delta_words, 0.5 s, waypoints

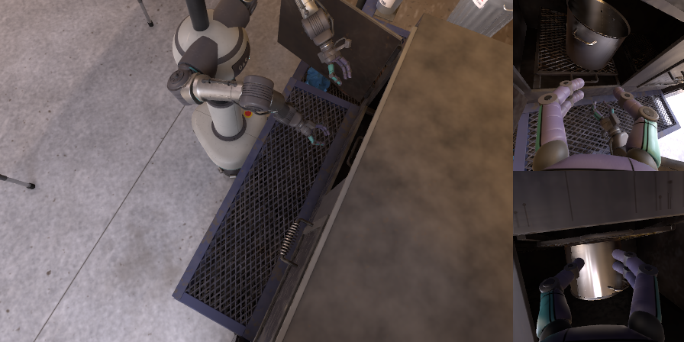R 237 969 399, 84 39 -37, 42 -4 91, 30, tips 0 -21 96, 8 20 97, -8 20 97. L 252 754 500, 53 49 -69, -65 -28 -70, 31, tips 0 22 96, 8 -21 97, -8 -21 97. Camera 1158, -1 96 27, 100 1 0

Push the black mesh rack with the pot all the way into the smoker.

done
